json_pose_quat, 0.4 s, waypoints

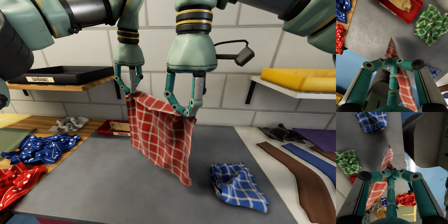R 375 -8 1118, 0 0 -100, -75 67 0, 2, tips 0 -10 143, 5 5 142, -10 2 143. L 538 185 1117, 11 14 -98, 88 -48 4, 2, tips 0 8 143, 3 -8 143, -11 -2 144. Base. Head 6 26. Camera 117 10 1241, 89 9 -44, 10 -100 0
{"right": {"position": [0.375, -0.008, 1.118], "rotation": [0.000, -0.409, 0.913, 0.000], "gripper": 0.002, "thumb": [0.000, -0.010, 0.143], "index": [0.005, 0.005, 0.142], "middle": [-0.010, 0.002, 0.143]}, "left": {"position": [0.538, 0.185, 1.117], "rotation": [0.030, -0.855, -0.511, -0.085], "gripper": 0.002, "thumb": [0.000, 0.008, 0.143], "index": [0.003, -0.008, 0.143], "middle": [-0.011, -0.002, 0.144]}, "base": [0.000, 0.000, 0.000], "head": [0.099, 0.449]}

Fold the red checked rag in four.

{"right": {"position": [0.361, 0.012, 1.118], "rotation": [0.000, -0.307, 0.952, -0.001], "gripper": 0.017, "thumb": [0.000, 0.009, 0.130], "index": [-0.017, -0.010, 0.123], "middle": [0.017, -0.010, 0.122]}, "left": {"position": [0.562, 0.169, 1.117], "rotation": [0.024, -0.902, -0.414, -0.119], "gripper": 0.022, "thumb": [0.000, -0.011, 0.130], "index": [-0.020, 0.012, 0.121], "middle": [0.020, 0.012, 0.120]}}
